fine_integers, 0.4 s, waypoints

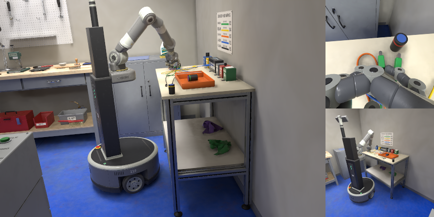R 600 175 882, 33 51 -80, 87 -48 5, 15, tips 0 -16 166, 30 -52 60, 0 22 178, -30 -53 59. Base. Camera -407 -2128 1274, 34 89 -30, 93 -37 -8
60036,17530,88177,-23476,-14113,-8307,1483,0,-1602,16628,3034,-5227,6026,0,2211,17781,-3034,-5323,5888,0,0,0

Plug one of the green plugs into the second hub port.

60312,18677,87771,-24153,-14264,-9706,1626,0,-1603,16567,3034,-5144,5797,0,2359,17814,-3034,-5242,5657,10,0,1
